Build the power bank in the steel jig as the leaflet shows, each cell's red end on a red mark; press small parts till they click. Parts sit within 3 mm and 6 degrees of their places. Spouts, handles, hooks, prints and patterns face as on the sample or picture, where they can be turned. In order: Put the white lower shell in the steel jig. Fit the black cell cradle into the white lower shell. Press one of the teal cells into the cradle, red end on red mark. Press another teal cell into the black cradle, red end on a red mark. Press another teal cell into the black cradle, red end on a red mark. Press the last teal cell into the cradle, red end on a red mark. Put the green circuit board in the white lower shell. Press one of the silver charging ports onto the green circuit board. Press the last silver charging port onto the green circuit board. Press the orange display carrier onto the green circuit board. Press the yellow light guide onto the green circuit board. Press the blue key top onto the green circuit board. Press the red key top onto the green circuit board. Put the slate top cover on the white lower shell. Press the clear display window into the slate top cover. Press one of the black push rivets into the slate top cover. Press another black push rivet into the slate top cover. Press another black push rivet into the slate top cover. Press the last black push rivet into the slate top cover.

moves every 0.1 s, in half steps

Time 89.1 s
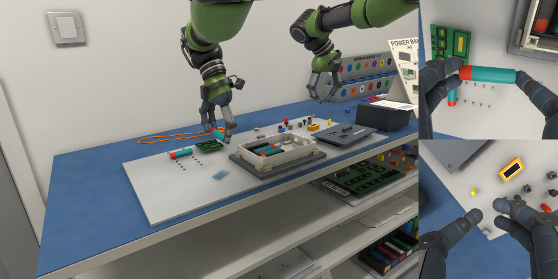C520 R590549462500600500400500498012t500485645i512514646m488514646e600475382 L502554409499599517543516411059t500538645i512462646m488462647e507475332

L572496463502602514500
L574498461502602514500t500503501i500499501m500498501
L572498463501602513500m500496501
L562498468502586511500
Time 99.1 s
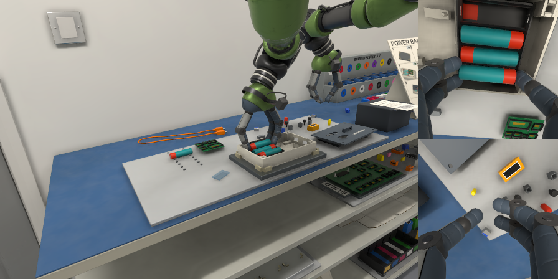C520 R590548462500600500400500498012t500485645i512514646m488514646e600475382 L526561407501600500412501453060t500539645i512461647m488462647e518473338

Lt500502500i500497500m500497500
Lt500502500
hold
L498494499t500502500
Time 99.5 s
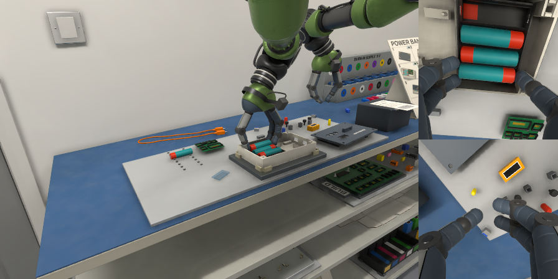C520 R590549462500600500400500498012t500485645i512514646m488514646e600475382 L526562407501600500412501453063t500540645i512459647m488460646e518473338

L498482499
L500472500t500503500m500498500
L503464502501500498500
L514466508503500495500
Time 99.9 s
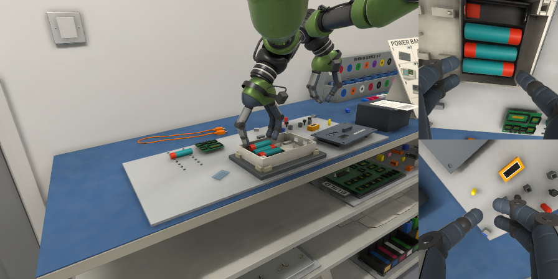C520 R590549462500600500400500498012t500485645i512514646m488514646e600475382 L526558407501600501412501453066t500542645i512459647m488459647e518474337

L535478520505500489500m500500499
L549490527509500484500t500499500m500501500
L548498529509500484500
L537506521
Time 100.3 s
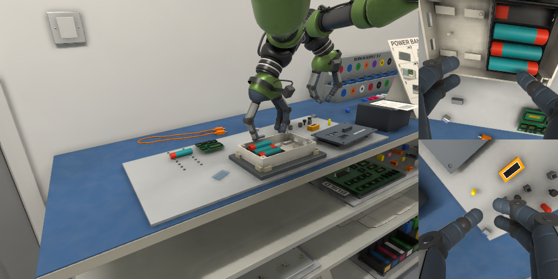C520 R590549462500600500400500498012t500485645i512514646m488514646e600475382 L534556412509599505412510453066t500542645i512459647m488459646e519473338

L519514511505500493500
L508518503
L501520498
L499520494
